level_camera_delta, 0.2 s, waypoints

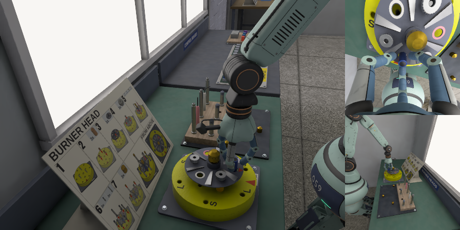R 141 476 544, 0 100 0, 43 0 90, 32, tips 0 -24 146, 21 12 147, -21 12 147. Base. Camera 1448, -3 51 86, 100 5 0

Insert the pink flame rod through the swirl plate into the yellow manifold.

R500470510500502500501t500499500i500500500m500500499 B500499500
